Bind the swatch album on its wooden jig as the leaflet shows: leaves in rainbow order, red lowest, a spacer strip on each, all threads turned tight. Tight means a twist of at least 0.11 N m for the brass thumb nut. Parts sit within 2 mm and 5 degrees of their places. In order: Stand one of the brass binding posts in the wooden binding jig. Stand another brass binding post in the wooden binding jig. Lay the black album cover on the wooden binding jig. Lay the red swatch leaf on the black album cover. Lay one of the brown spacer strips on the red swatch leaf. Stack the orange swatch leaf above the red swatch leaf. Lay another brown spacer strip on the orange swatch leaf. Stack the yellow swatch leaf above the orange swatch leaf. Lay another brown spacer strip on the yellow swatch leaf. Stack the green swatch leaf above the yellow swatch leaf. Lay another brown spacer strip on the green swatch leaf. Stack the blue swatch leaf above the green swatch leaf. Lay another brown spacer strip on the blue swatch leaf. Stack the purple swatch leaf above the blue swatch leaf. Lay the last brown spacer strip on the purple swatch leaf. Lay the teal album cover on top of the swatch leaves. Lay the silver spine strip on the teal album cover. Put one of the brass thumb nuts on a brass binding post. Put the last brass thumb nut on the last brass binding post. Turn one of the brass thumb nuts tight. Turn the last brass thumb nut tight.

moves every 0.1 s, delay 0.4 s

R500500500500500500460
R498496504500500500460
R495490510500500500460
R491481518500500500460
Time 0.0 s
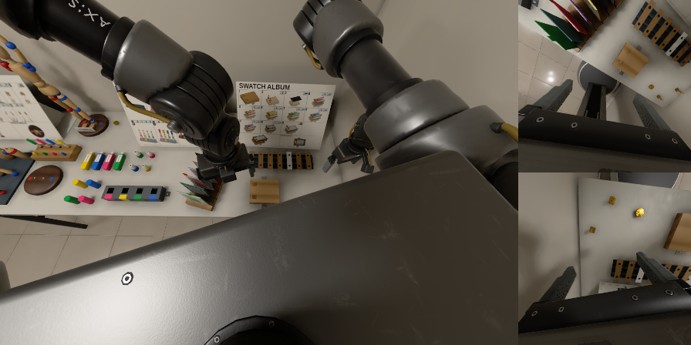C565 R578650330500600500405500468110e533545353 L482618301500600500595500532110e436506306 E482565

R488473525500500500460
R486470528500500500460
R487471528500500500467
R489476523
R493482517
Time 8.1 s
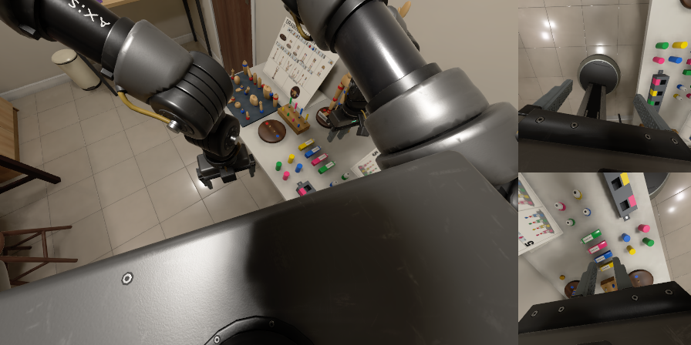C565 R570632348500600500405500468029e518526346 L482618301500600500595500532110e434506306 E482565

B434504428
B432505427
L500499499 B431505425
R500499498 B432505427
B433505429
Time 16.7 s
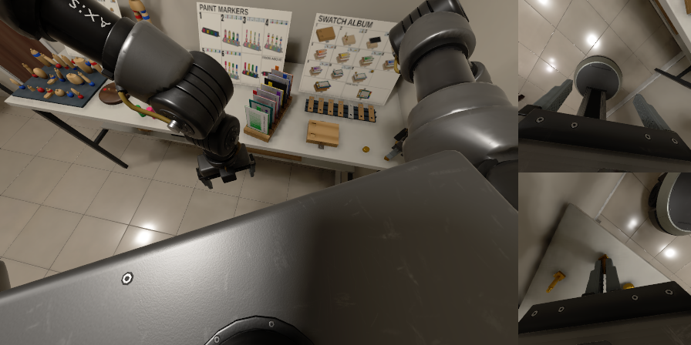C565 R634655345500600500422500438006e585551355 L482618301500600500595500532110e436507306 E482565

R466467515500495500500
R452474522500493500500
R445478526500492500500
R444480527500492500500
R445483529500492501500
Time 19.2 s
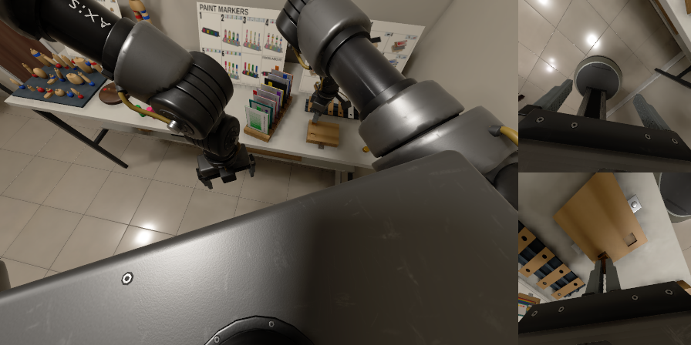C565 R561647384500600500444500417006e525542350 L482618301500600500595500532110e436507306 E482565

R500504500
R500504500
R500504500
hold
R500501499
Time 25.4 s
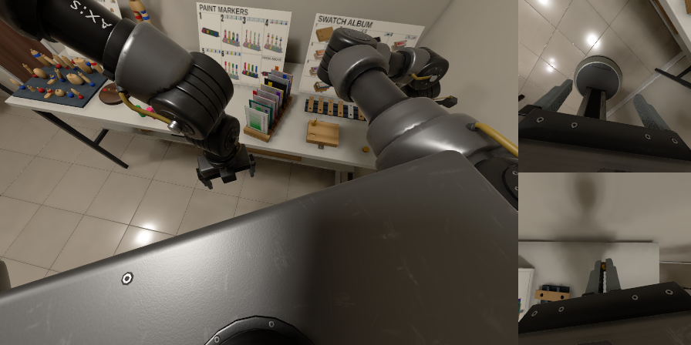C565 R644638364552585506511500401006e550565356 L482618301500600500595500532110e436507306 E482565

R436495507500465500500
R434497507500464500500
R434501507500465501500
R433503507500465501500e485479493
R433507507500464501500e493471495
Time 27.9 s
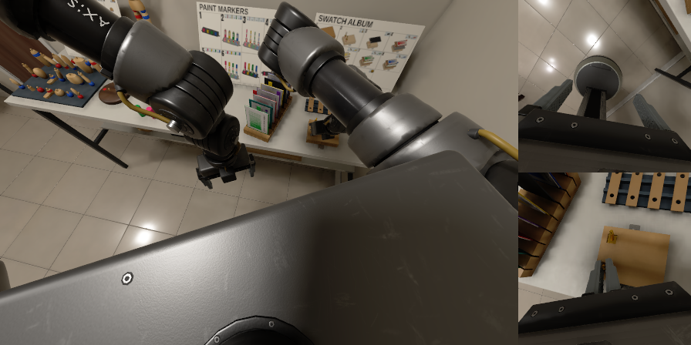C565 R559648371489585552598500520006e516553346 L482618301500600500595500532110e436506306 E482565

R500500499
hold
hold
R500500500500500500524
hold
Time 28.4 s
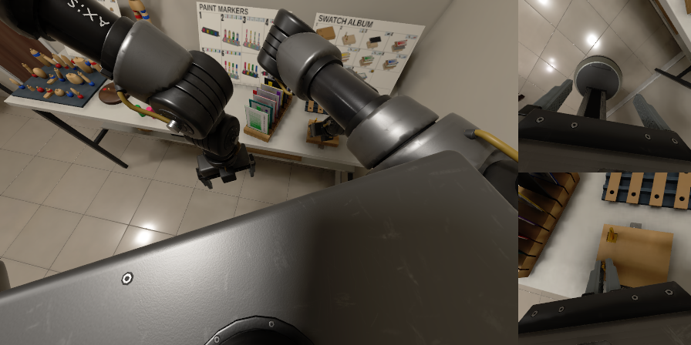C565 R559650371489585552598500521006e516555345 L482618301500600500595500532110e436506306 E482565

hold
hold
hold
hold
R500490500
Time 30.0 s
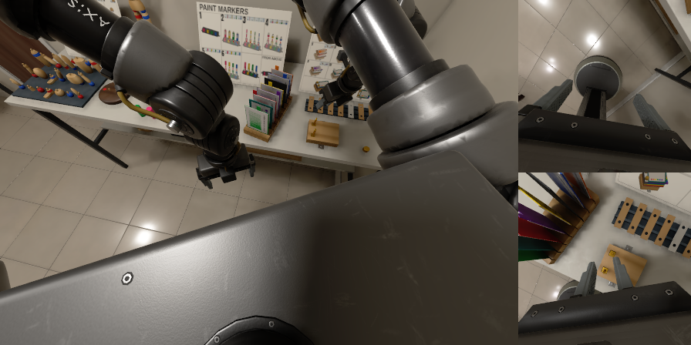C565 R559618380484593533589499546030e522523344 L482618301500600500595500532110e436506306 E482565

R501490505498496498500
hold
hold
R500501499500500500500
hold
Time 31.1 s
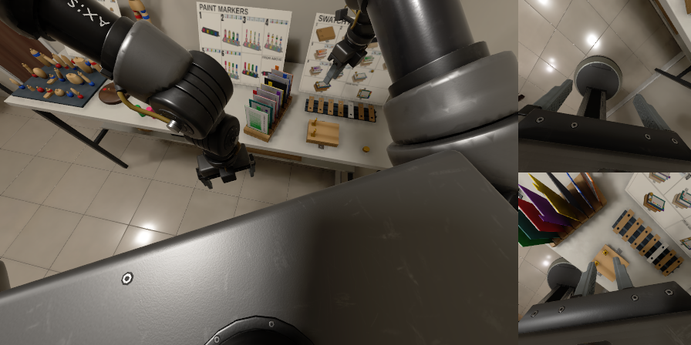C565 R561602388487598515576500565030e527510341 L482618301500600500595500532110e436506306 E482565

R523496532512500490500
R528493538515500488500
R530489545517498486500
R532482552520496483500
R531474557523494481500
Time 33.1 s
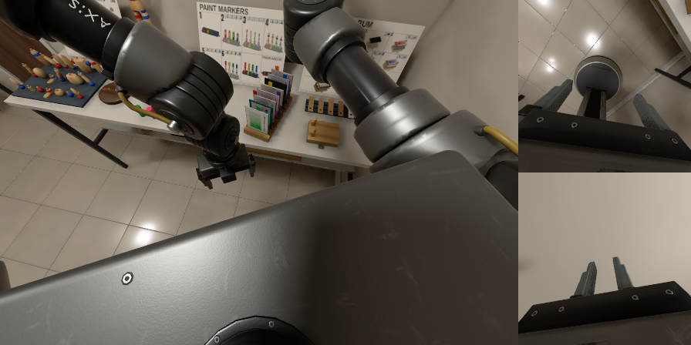C565 R547523470472489595433431473030e525546350 L482618301500600500595500532110e436506306 E482565

R452493491517493454500e521503506
R453503491515493457500e519501505
R457508491512493462500e516497503
R461511492509494467500e514494503
R466511493507496472500e512493502
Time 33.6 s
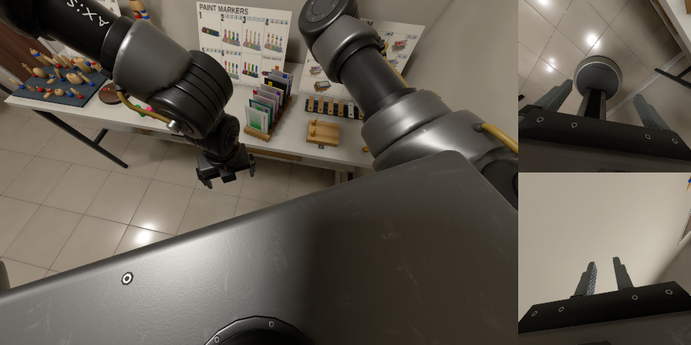C565 R524504466450490586414520452030e536549354 L482617301500600500595500532110e436506306 E482565

R470511494505497475500e510492502
R475515495503498477500e509490501
R480518497502499479500e509489501
R485522498501500480500e507491501
R490526500500501481500e506492501
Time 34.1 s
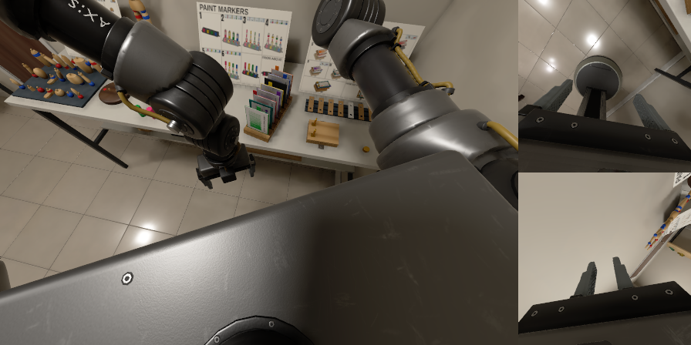C565 R503510462441510580450573454030e543548356 L482618301500600500595500532110e436506306 E482565

R495530502500501482500e507494501
R500531503499502482500e506494500
R505532504499503483500e507494501
R508531505499503484500e506495500
R513532505498503485500e506496500
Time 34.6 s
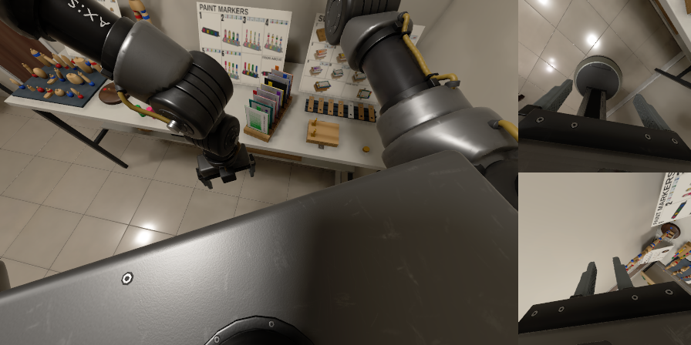C565 R495521461449528581480588457030e547543356 L482618301500600500595500532110e436507306 E482565

R515529505498503486500e505496500
R517527505498503487500e505497499
R518526504498503488500e505497500
R519523504498503489500e504497500
R519520504498503490500e503498499
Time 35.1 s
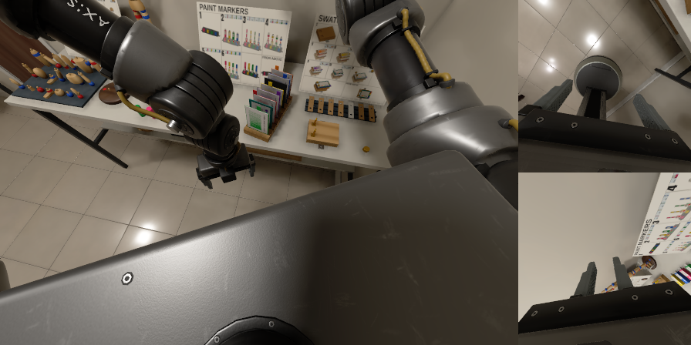C565 R499538464464543583505589455030e551541357 L482618301500600500595500532110e436506306 E482565

R518518503498503492500e503498500
R516515502499503493500e505500500
R514511502499503494500e502499500
R512509502499502495500e501498499
R509506501499501496500
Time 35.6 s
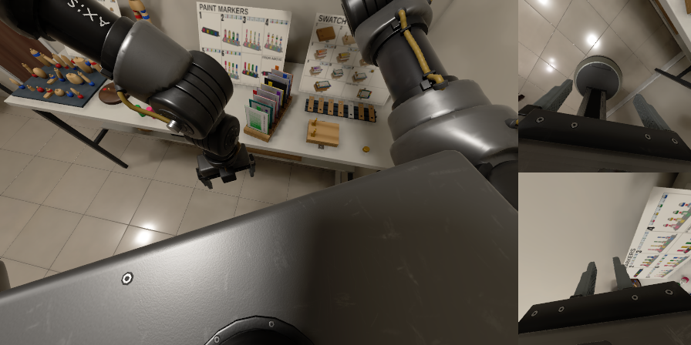C565 R509551466478552583520585452030e553540357 L482618301500600500595500532110e436506306 E482565

R507505500
R503503500500501499500
hold
hold
hold
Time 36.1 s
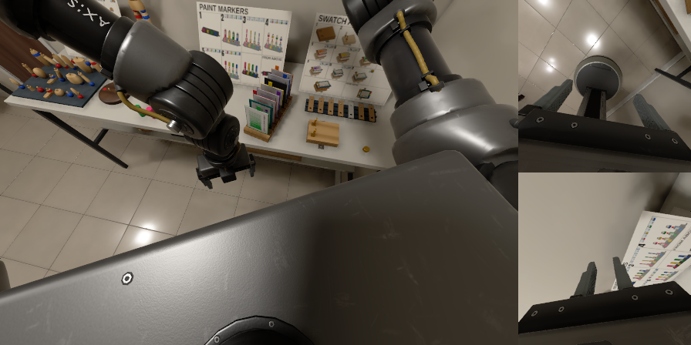C565 R515556468486555583526583450030e555539357 L482618301500600500595500532110e436506306 E482565

hold
R500499499
R497497499500499500500
R489492497502495498500
R477484493504490495500e498492498
R466479487506484492500e499487499
R454476479507479490500e499484498
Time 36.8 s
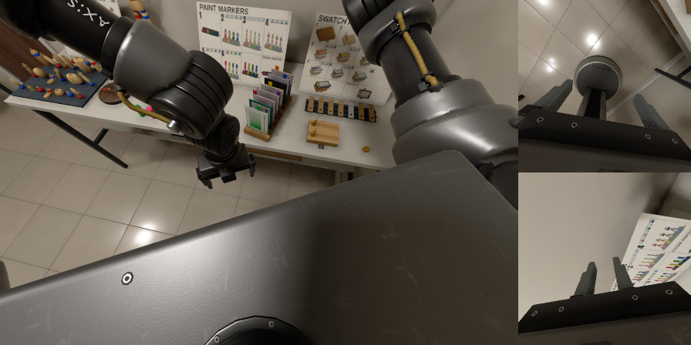C565 R515557468487554583526582450030e555540357 L482618301500600500595500532110e436506306 E482565

R448481470506475487500e500483497
R446490461504472483500e498481496
R449503452501470480500e499479495
R457518444498470477500e500478495
R471531440494471474500e499478494
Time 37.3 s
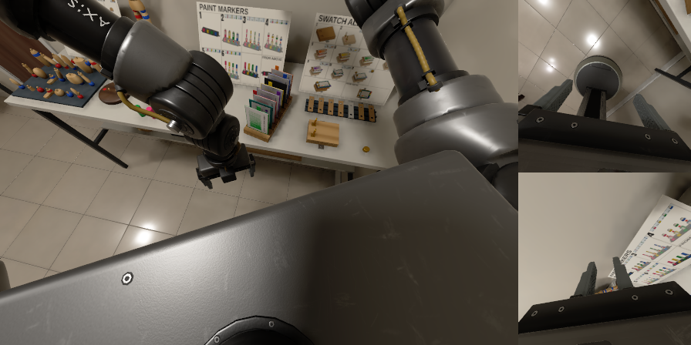C565 R501549462474550583545582465030e554535356 L482618301500600500595500532110e436506306 E482565

R490543439490474473500e500478494
R507549439487478472500e501476493
R525550444485483472500e502477492
R537546448483487474500e500480493
R544539454483491476500e501483493
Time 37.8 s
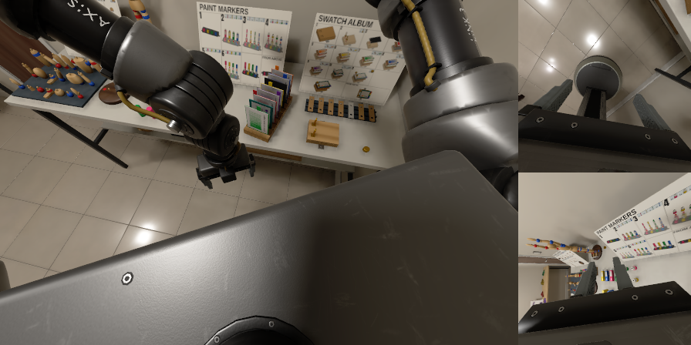C565 R478553436456563564582557500030e554524354 L482618301500600500595500532110e436506306 E482565

R544530461485495479500e500485494
R539521469488498483500e500488495
R529514478491499488500e499491496
R517507488494500493500
R506502495
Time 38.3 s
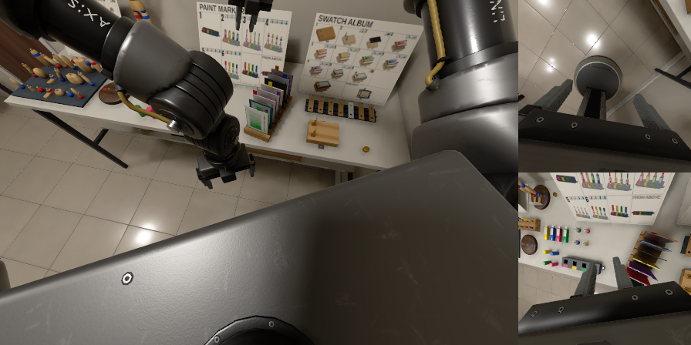C565 R491577408479592533597516517030e556514351 L482618301500600500595500532110e436506306 E482565

hold
hold
R500500500
hold
B504500493
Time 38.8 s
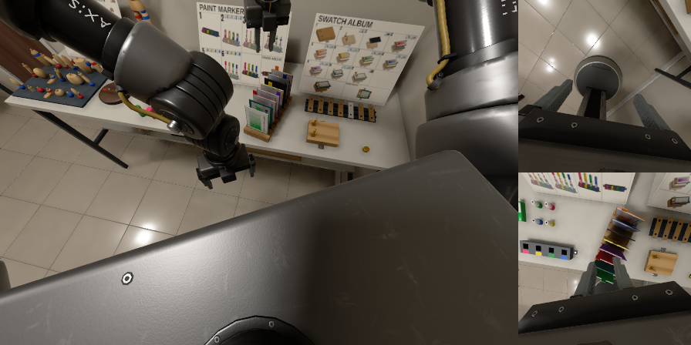C565 R504584398496598520598500518030e556510349 L482618301500600500595500532110e436507306 E482565

B510500481
R501501501 B517500468
R502502503 B523499456
R502502503 B529499445
R503501502 L502500502 B534498438
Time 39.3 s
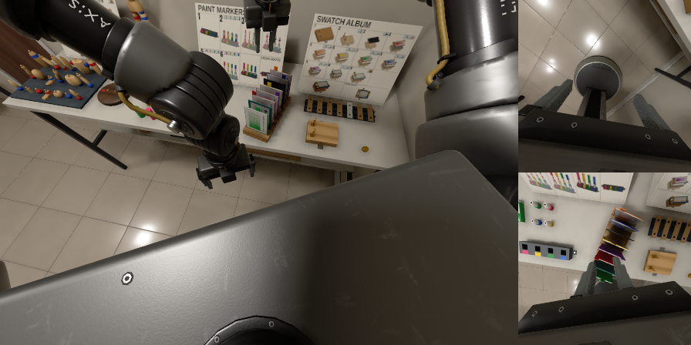C565 R504584398497598520598500518030e556510350 L482618301500600500595500532110e436507306 E482565

B538498431
B539497428
B539497427
L501500499 B540497427
B538497431
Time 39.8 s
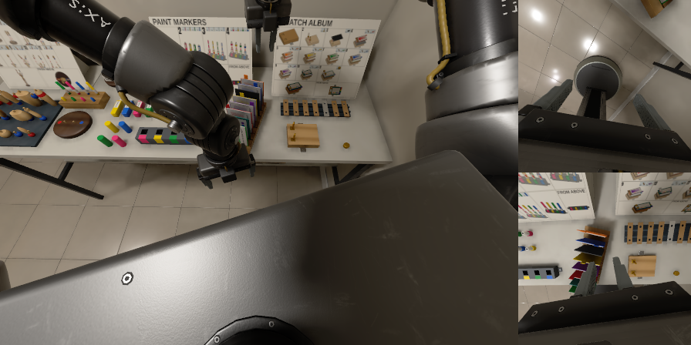C565 R505584398497598520598500518030e554510349 L482618301500600500595500532110e435507302 E482565

B536498435
B531498445
R499499498 B526499453
B519499465
R499498497 B512499477
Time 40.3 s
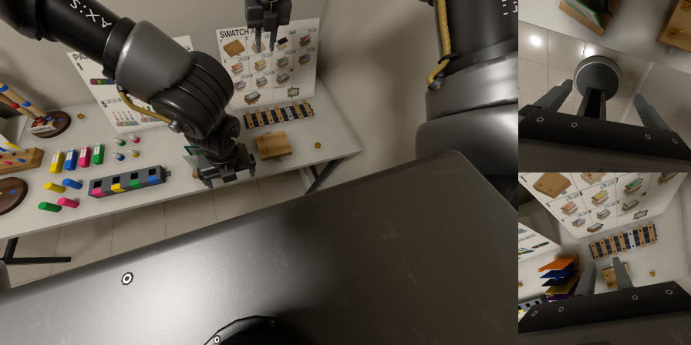C565 R505584398496598520598500518030e554510348 L482618301500600500595500532110e435507302 E482565

R498498497
L498499498
L498499498
hold
hold
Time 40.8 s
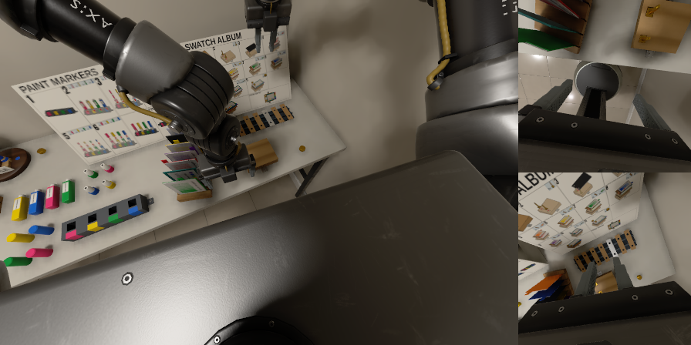C565 R505585398496598520598500518030e556510348 L482618301500600500595500532110e436507305 E482565

hold
R500500500
hold
hold
hold
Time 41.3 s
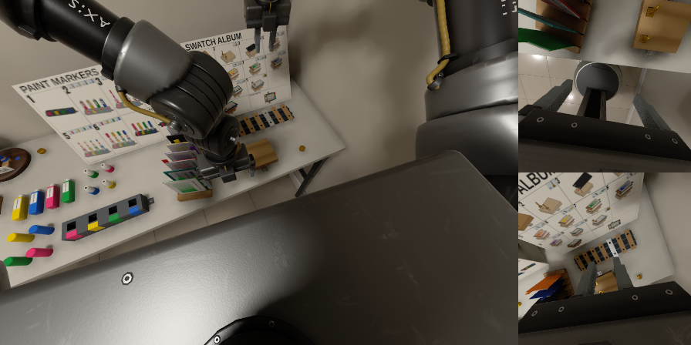C565 R505584398496598520598500518030e556510349 L482618301500600500595500532110e436507306 E482565

hold
L497496503500495500500 B500500500
L494491506500488500500
L489489510501480500500
L485490513501474500500
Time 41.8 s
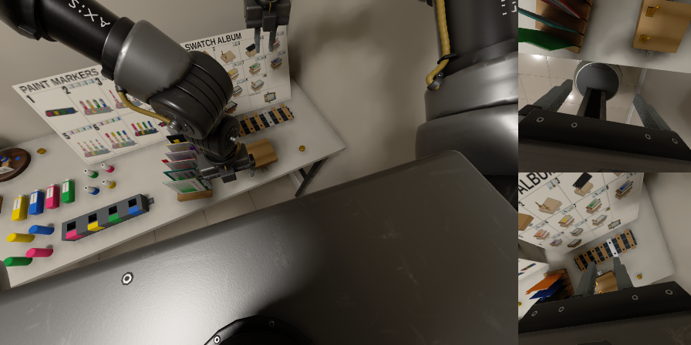C565 R504584398496598520598500518030e556510349 L482618301500600500595500532110e436507306 E482565

L482491515501469501500
L481492517501466501500
L480492517501464501500e483495494
L478493517501464501500e484495494
L478494517501464502500
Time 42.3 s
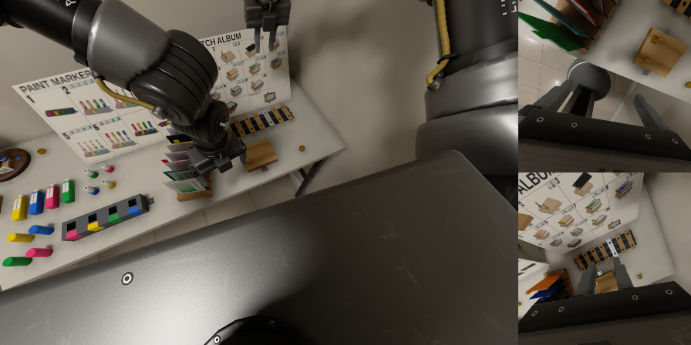C565 R504584398496598520598500518030e556510349 L476613306500600501579500561110e430504305 E482565

L479495517501464502500
L478496517500464502500
L478497516500464502500
L478498517500464502500
L479499516500465502500e489504499
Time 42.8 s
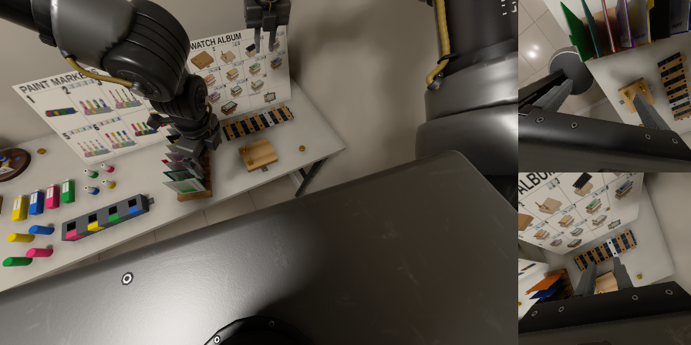C565 R504584398496598520598500518030e556510349 L465610315496600501525500597110e421502302 E482565

L479499516500464502500e490504499
L480500516499464502500e489506500
L480501516499464501500e488509501
L480502517499464501500
L480503518499464501500
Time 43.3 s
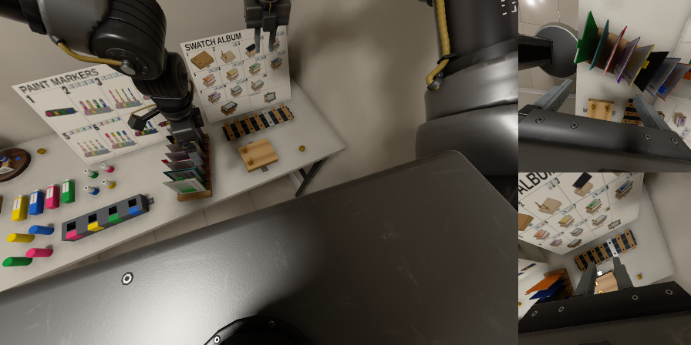C565 R504584398496598520598500518030e556510349 L453608324493600497459500591110e413504301 E482565

L481503518499464501500
L483504519499465501500
L484506519499465501500
L486507518499468501500
L489508517499473500500
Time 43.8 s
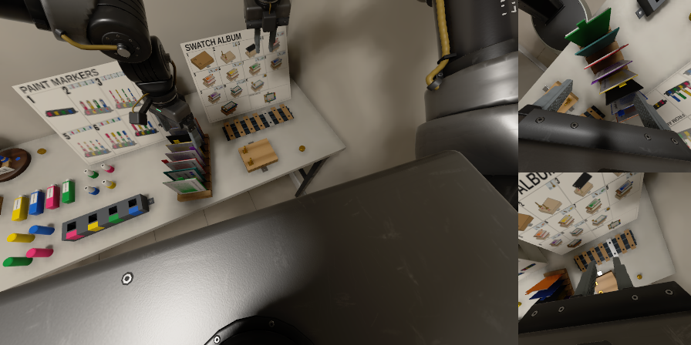C565 R504584398496598520598500518030e556510349 L443609333496599491411500546110e406509301 E482565

L493510513500481500500
L496511509501488500500
L499507504501494500500
hold
hold
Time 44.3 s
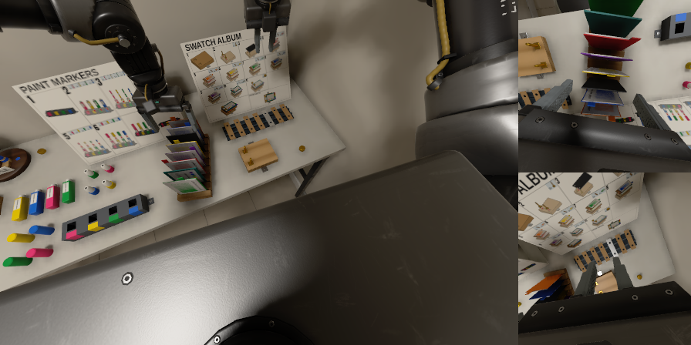C565 R504584398496598520598500518030e556510349 L436612341501599487400500493110e402518303 E482565

L501507500500501501500
L501516501
L500522501
L500522500
L500517499
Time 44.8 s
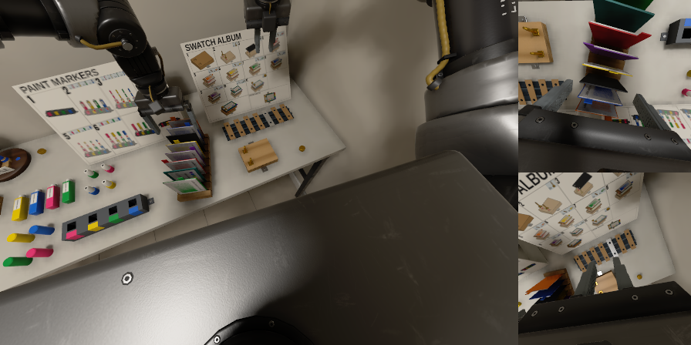C565 R504584398496598520598500518030e556510349 L435616344502599488402500482110e402521304 E482565

L500512499e502505502
L500506500
hold
hold
L500500500500501500494
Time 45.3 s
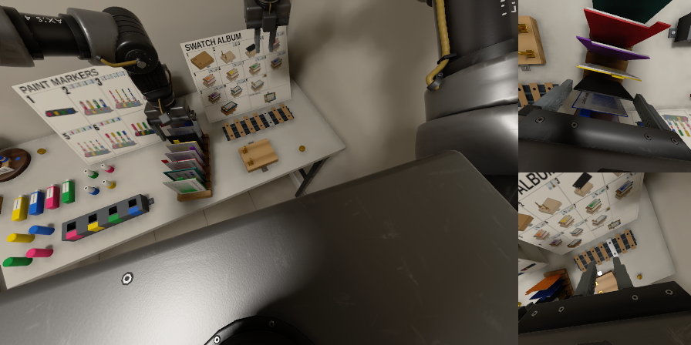C565 R504585398496598520598500518030e556510349 L435626344502599488402500482110e403528306 E482565

hold
hold
hold
hold
L500499500500499500494
hold
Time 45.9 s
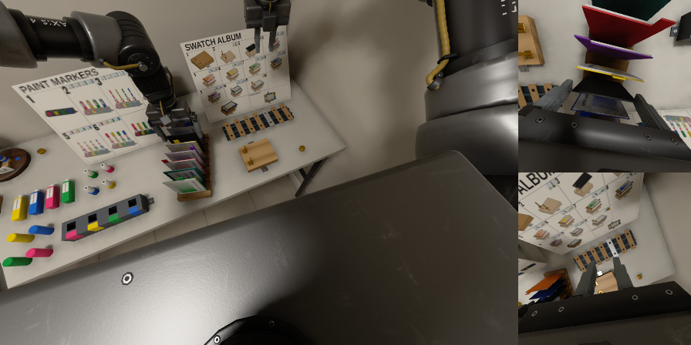C565 R504584398496598520598500518030e556510349 L435627344502599488401500483110e403528307 E482565

L500500500500500500494
hold
L500500499500500500494
hold
hold
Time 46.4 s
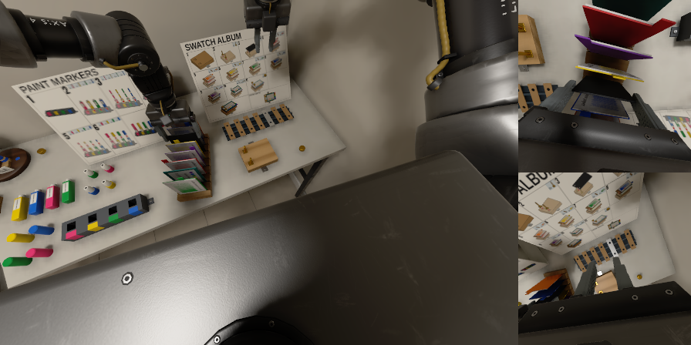C565 R504584398496598520598500518030e556510349 L435627344502599488401499483100e403528307 E482565

R497504491498504500540e497498499 L500489500
R494509481496509500540e494496498 L500477500
R488513469494516500540e488493496 L500464499
R484515460491522500540e483493495 L500456499
R478515453488527501540e483500498 L500451499
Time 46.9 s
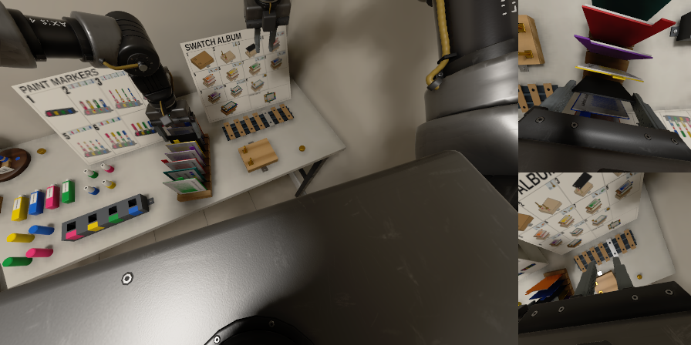C565 R504584398496598520598500517030e556510349 L435626344502599488401499483099e403528307 E482565

R475514451485530503535e486504500 L500450500
R472512453484531505500e493510504 L501449500
R471508456483531507500e502517508 L501449500499499500500
R469504460483531510500 L503451498497495499500e515470489
R467502463483530512500 L505456495493489498500e520473491
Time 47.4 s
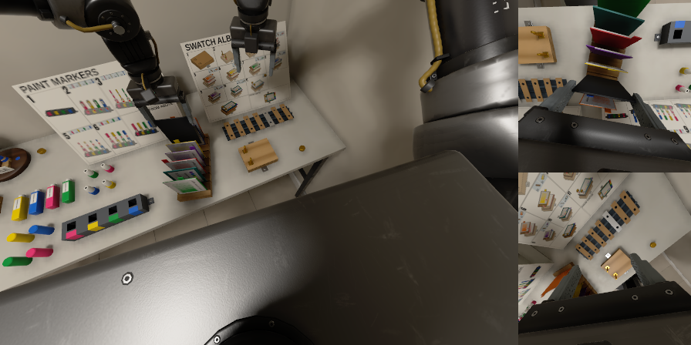C565 R496592379500600504598501480096e551508348 L435605344502599488401500483099e404515303 E482565

R467500468484529514500 L507472492488479496500e518485497
R468498473486528516500 L509488491485472494500e508500503
R470495478488525517500e529539511 L509498491484469492500e493511505
R474493483491521515500e525535508 L508502491484468490500e476518503
R482495488494516512500 L508505491485467488500e458528499
